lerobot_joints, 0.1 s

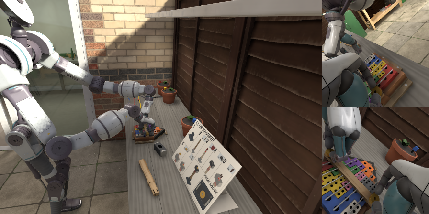R joints 34 21 -33 93 21 -67 17, 714 -91 828, 0 1 -100, 96 29 1, 7, tips 23 38 133, 26 76 135, 9 56 79. L joints 54 18 -41 61 75 -88 -85, 719 85 827, 0 1 -100, 30 95 1, 7, tips 26 -38 133, 26 -76 136, 9 -55 79. Torso joints 561. Base. Camera 570 -1225 1571, 19 89 -42, 98 -20 2
{"right_j1.pos": 34.0, "right_j2.pos": 21.4, "right_j3.pos": -33.2, "right_j4.pos": 93.2, "right_j5.pos": 21.4, "right_j6.pos": -67.2, "right_j7.pos": 17.3, "right_grip.pos": 6, "right_thumb_x.pos": 22.7, "right_thumb_y.pos": 38.1, "right_thumb_z.pos": 133.3, "right_index_x.pos": 26.5, "right_index_y.pos": 75.6, "right_index_z.pos": 135.2, "right_middle_x.pos": 8.8, "right_middle_y.pos": 55.6, "right_middle_z.pos": 79.0, "left_j1.pos": 53.9, "left_j2.pos": 18.1, "left_j3.pos": -40.6, "left_j4.pos": 60.7, "left_j5.pos": 75.4, "left_j6.pos": -87.9, "left_j7.pos": -85.2, "left_grip.pos": 6, "left_thumb_x.pos": 26.1, "left_thumb_y.pos": -37.9, "left_thumb_z.pos": 133.5, "left_index_x.pos": 26.4, "left_index_y.pos": -75.8, "left_index_z.pos": 135.6, "left_middle_x.pos": 8.7, "left_middle_y.pos": -55.4, "left_middle_z.pos": 79.0, "t1.pos": 561.5, "forward.pos": 0.0, "left.pos": 0.0, "turn_left.pos": 0.0}

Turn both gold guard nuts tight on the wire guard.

{"right_j1.pos": 33.1, "right_j2.pos": 19.6, "right_j3.pos": -32.4, "right_j4.pos": 93.9, "right_j5.pos": 15.8, "right_j6.pos": -69.4, "right_j7.pos": 23.1, "right_grip.pos": 0, "right_thumb_x.pos": 27.2, "right_thumb_y.pos": 54.1, "right_thumb_z.pos": 126.1, "right_index_x.pos": 29.2, "right_index_y.pos": 60.1, "right_index_z.pos": 126.7, "right_middle_x.pos": 8.8, "right_middle_y.pos": 55.6, "right_middle_z.pos": 78.9, "left_j1.pos": 55.5, "left_j2.pos": 17.3, "left_j3.pos": -41.8, "left_j4.pos": 58.1, "left_j5.pos": 76.2, "left_j6.pos": -90.7, "left_j7.pos": -90.9, "left_grip.pos": 0, "left_thumb_x.pos": 25.7, "left_thumb_y.pos": -53.1, "left_thumb_z.pos": 126.3, "left_index_x.pos": 30.0, "left_index_y.pos": -60.9, "left_index_z.pos": 127.9, "left_middle_x.pos": 8.6, "left_middle_y.pos": -55.4, "left_middle_z.pos": 79.5, "t1.pos": 560.9, "forward.pos": 0.1, "left.pos": 0.1, "turn_left.pos": 0.0}
